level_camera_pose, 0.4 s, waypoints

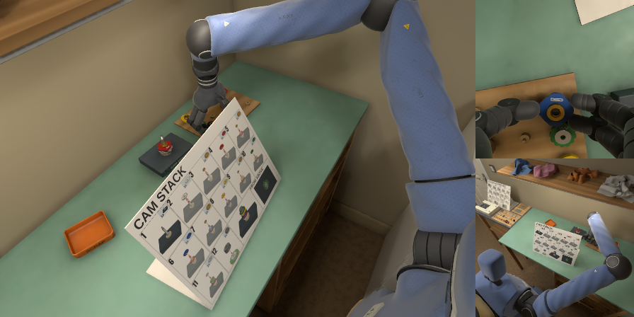R -108 697 759, 0 100 -1, -78 0 -63, 37, tips 0 -31 158, 15 28 160, -15 29 160. Base. Camera 738, -3 75 66, 100 3 0
R473674440500600499422500437037t500500500i500500500m500500500 B500500500

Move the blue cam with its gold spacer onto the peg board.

R473680440500600499422500437022t500507498i500495498m500495498
